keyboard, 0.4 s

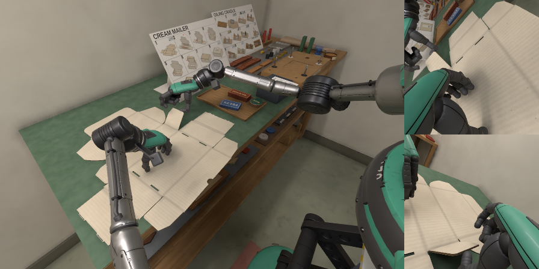R -114 420 626, -37 92 -15, -92 -39 -10, 28, tips 18 18 106, 16 78 108, 6 44 74, -10 40 66, -21 39 60. L -145 459 415, -13 99 10, -54 1 -84, 68, tips 15 -7 124, 22 -90 125, 4 -88 125, -12 -89 121, -28 -90 109. Base. Camera 477, -1 65 76, 100 1 0

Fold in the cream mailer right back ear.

R> a23 r2 s34 i5 q6 l3 z2 thumb -1 -1 1 L> z7 thumb 0 1 0
